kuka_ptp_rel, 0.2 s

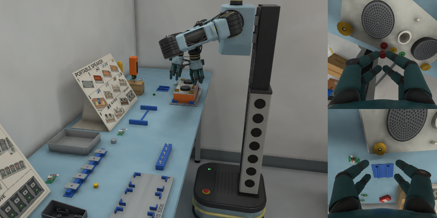R joints 61 47 -87 123 56 -84 -10, 382 -130 92, 14 -1 -99, 5 100 0, 56, tips 19 -36 131, 19 36 131, -19 36 132, -19 -36 132. L joints 71 20 -101 125 -109 81 44, 231 -7 102, -13 -6 -99, 46 -89 0, 10, tips 19 14 131, 19 -12 130, -19 -9 129, -19 8 130. Torso joints 756. Base. Camera 64 1582 597, 21 -90 -39, -98 -22 -1

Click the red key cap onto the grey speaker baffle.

R: GRIP(56.5)
L: PTP_REL {A1 -0.41, A2 1.34, A3 0.04, A4 -0.63, A5 -0.06, A6 -1.45, A7 -2.03}
L: GRIP(0.0)
